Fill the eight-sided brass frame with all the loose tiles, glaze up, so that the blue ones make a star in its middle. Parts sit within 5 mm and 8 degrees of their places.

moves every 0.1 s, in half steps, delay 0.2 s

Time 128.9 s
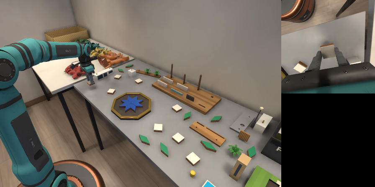C536 R409647486499600500435499576040

R594494407
R593496406
R593498406
R593498406500498497500
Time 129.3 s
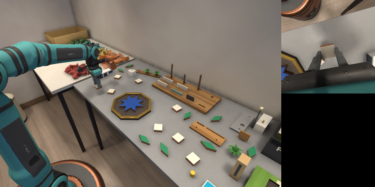C536 R425645471499600500435499576040

R595498407
R593498406
R594496407
R590498409
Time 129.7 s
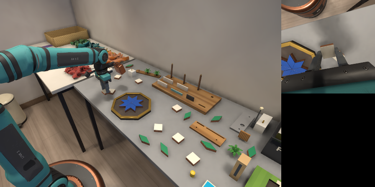C536 R442645455499600500434499575040

R585500415498498499500
R570506431
R550512451
R528514471
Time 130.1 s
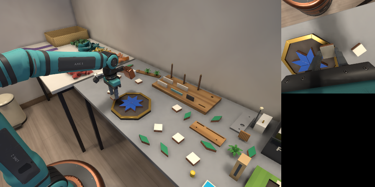C536 R457646440499600500434499575040

R512508486
hold
hold
hold
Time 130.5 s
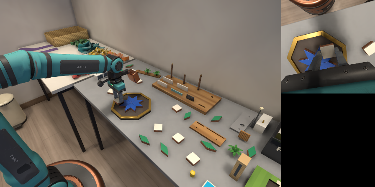C536 R462648435500600500434500575040

R500506497
R500514497
R503516497
R506512500
R504510498
